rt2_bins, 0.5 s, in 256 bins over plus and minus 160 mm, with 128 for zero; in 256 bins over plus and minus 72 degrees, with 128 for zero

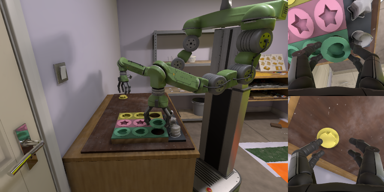R 457 -589 76, 4 6 -100, -18 98 6, 68, tips 19 -42 146, 18 42 147, -18 42 146, -18 -42 146. L 573 48 98, -1 -3 -100, -68 74 -1, 71, tips 18 42 147, 18 -45 147, -18 -44 146, -18 42 147. Base. Camera 965 554 456, -50 -80 -33, -84 54 -3

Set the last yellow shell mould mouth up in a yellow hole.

0 125 114 126 123 131 128 117 128 128 128 128 128 128 128 128 128 128 128 128 128 129 122 130 127 127 141 128 128 128 128 128 128 128 128 128 128 128 128 128 128 128
